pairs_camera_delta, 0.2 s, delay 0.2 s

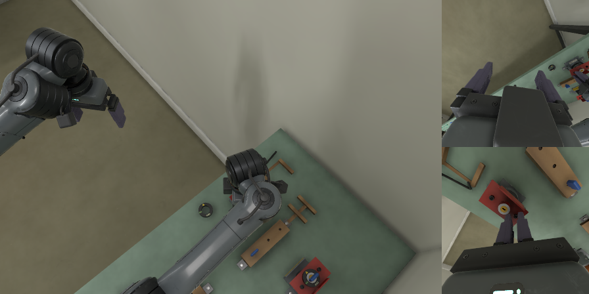R 52 135 839, 1 44 90, 1 90 -44, 14. L -280 -68 720, 0 44 90, 99 14 -7, 94. Base. Camera 910, 0 -44 -90

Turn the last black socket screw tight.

R: position x=-1 y=+6 z=+11 rotation rx=-0.4 ry=-17.4 rz=-34.9 grip=-14 | L: position x=+0 y=+0 z=+0 | base forward=+0 left=+0 turn_left=+0.0
